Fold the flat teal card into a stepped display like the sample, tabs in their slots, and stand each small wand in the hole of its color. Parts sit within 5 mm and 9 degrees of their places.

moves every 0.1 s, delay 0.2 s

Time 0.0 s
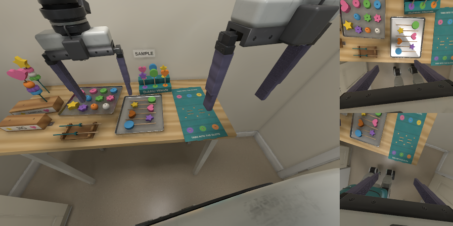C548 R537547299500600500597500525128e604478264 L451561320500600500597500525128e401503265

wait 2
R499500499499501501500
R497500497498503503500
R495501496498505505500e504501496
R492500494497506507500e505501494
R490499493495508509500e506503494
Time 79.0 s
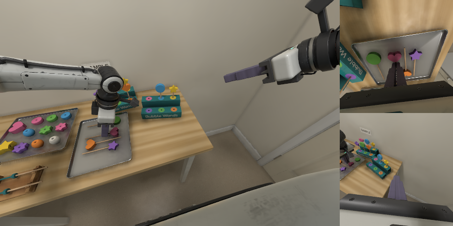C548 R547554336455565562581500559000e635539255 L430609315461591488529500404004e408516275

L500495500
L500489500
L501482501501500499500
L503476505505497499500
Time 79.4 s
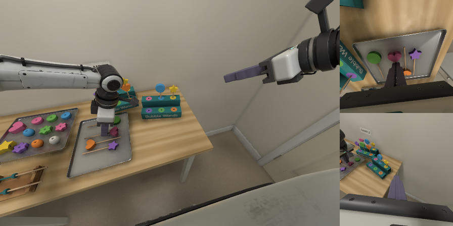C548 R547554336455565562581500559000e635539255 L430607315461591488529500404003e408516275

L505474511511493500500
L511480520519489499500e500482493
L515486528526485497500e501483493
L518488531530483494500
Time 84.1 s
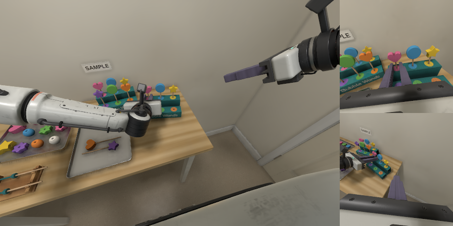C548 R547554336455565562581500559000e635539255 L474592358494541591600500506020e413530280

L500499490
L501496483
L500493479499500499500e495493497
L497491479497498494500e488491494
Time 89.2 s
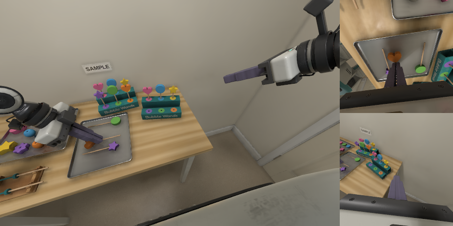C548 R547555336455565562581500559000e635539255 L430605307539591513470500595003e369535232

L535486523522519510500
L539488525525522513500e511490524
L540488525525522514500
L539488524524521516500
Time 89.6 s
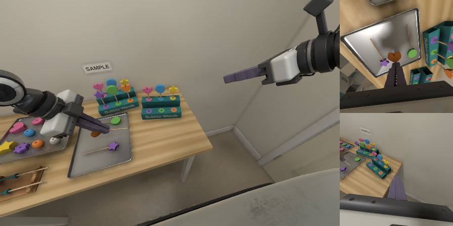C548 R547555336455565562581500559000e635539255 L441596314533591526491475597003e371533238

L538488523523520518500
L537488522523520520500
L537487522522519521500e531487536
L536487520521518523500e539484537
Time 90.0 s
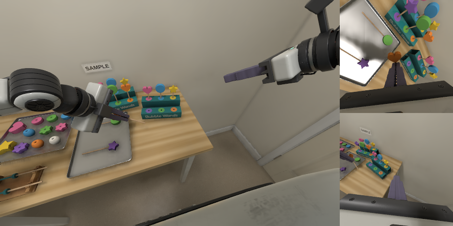C548 R547554336455565562581500559000e635539255 L459590324523584549532446578003e379527252

L536487519520516525500e542484536
L535487517519515526500e550485534
L535487515518514528500e554482530
L535487513517513529500e560482525
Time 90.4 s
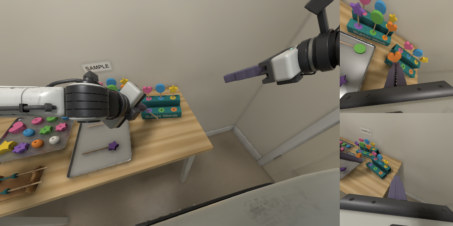C548 R547554336455565562581500559000e635539255 L475585333512571570570444545003e396521268

L535488511515511529500e564484520
L534490510514509529500e564486514
L531492509512508526500e559490508
L525498509508505517500e542498504
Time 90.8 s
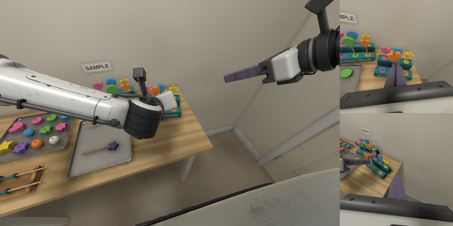C548 R547554336455565562581500559000e635539255 L491579339500553585595473517003e422514280

L518505511503502508500e526505503
L512509511501501503500
L509508509
L505505505
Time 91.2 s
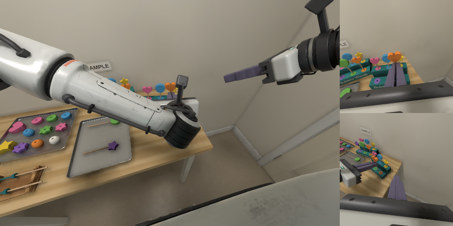C548 R547554335455565562581500559000e635539255 L501577343493541591600499508003e442512282

L502502502
hold
hold
L500501500
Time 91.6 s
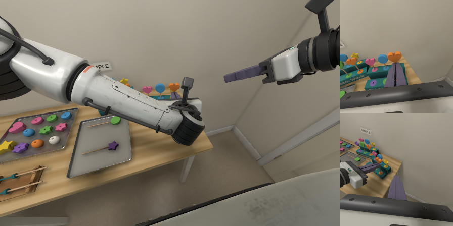C548 R547554336455565562581500559000e635539255 L504580347493541591600500507003e444515283

L500501499
L500502499
L501502498
L500504499500501500500
L500507500
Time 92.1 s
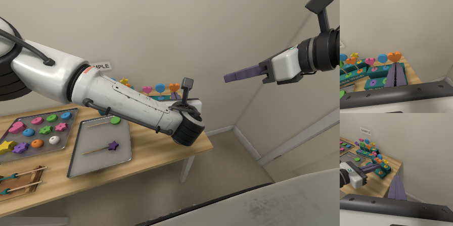C548 R547554336455565562581500559000e635539255 L505581346494541591600500507003e444515283

L500509500
L500511500
L500515500
L500519500e498523505
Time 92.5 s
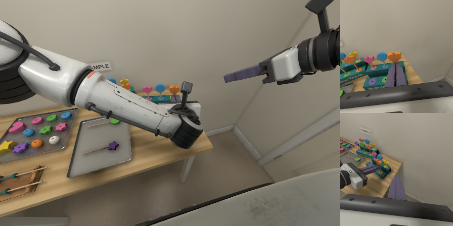C548 R547554335455565562581500559000e635539255 L505584346494541591600500506003e445517284

L500517500
L500511500
L501506499
Le497507501
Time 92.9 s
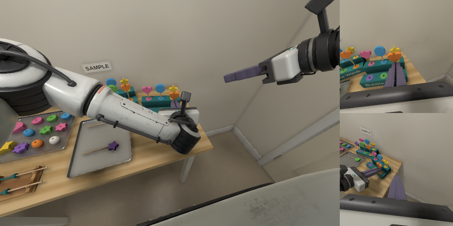C548 R547554335455565562581500559000e635539255 L505591346494541591600500506003e444524285

L500501500
hold
hold
hold
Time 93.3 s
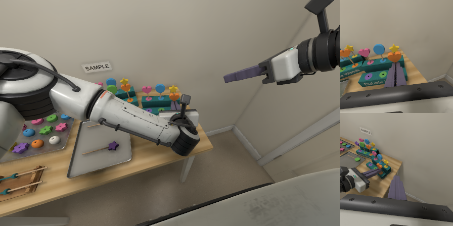C548 R547554335455565562581500559000e635539255 L505593346494541591600500506003e444527286

L500500500500500500517
hold
hold
hold
hold
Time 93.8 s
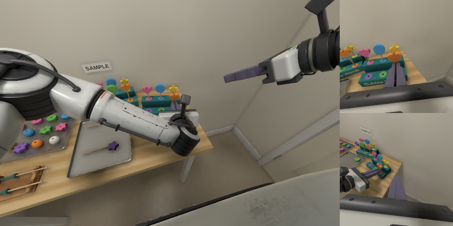C548 R547554336455565562581500559000e635539255 L505593346494541591600500506003e444527286

L500500496
L500500491
L501496484
L500492479499500500500
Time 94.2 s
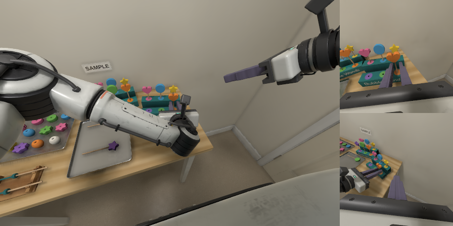C548 R547554336455565562581500559000e635539255 L505593345494541591600500506020e444527286

L491488481496501505500
L479487487492502511500e486474495
L464491494485503518500
L452497498480505524500
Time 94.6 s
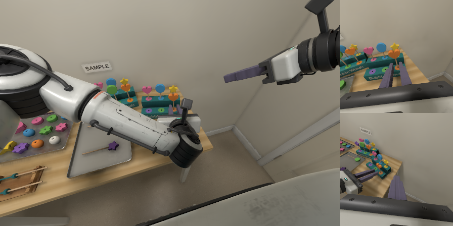C548 R547554336455565562581500559000e635539255 L503589337494543590600503505020e442524285

L446501498477508526500
L445503497475509525500e466474484
L446504496474511523500e469478483
L447505495473512521500
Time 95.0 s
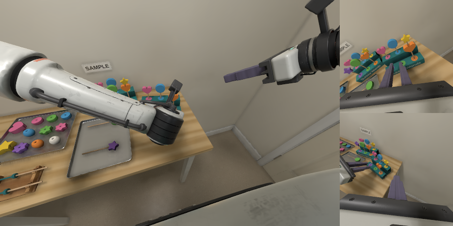C548 R547554335455565562581500559000e635539255 L484587335483562576593535492020e428511280

L447506495472513520500
L448506495472515518500
L450507495471516516500
L451508495470517514500
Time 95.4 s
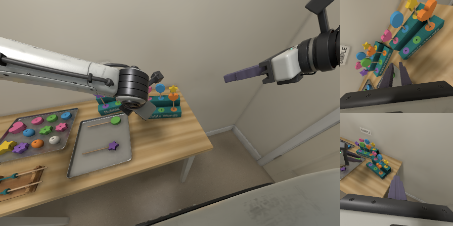C548 R547554336455565562581500559000e635539255 L460589333471581551574553457020e416504274

L452509496470517511500
L454509497470517509500e498511504
L461510498474515507500
L471512499480513504500
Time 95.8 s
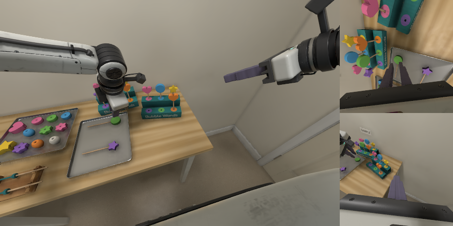C548 R547554336455565562581500559000e635539255 L438593331463591520548537421020e409508272

L483512499488508502500
L493508500496503502500
L499504500
hold
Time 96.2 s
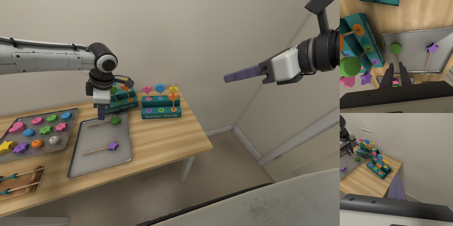C548 R547554335455565562581500559000e635539255 L425598331459591498531512406020e410514275

hold
hold
L501503500
L501506500
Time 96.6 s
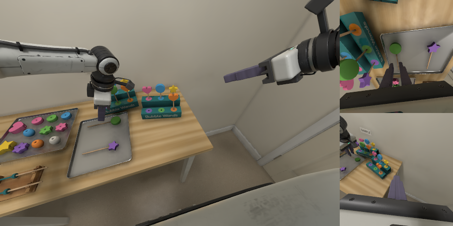C548 R547554336455565562581500559000e635539255 L425599331458591498530512405020e410514275

L501510500
L501514500
L501515500500501499500
L500513500
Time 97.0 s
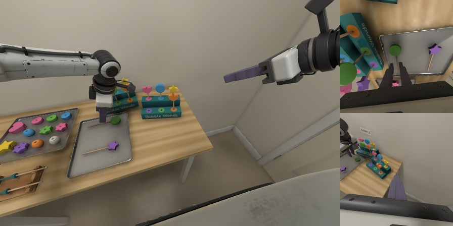C548 R547554336455565562581500559000e635539255 L425602331458591498530512405020e410516276

L500511500500500500500
L500509500
L500505500e502500501
L500502500500500500480e502497500
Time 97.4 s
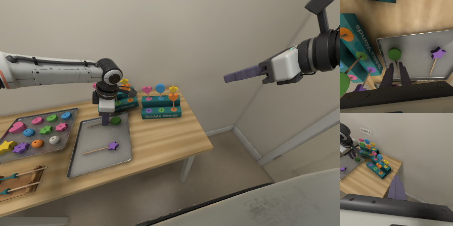C548 R547554336455565562581500559000e635539255 L425608331458591498530512405020e410519277

hold
hold
hold
hold
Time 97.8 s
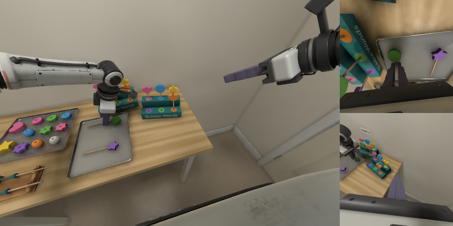C548 R547554336455565562581500559000e635539255 L425609331458591498530512405004e411519277

L500499500
L500496500
L500488500
L501481500501499500500
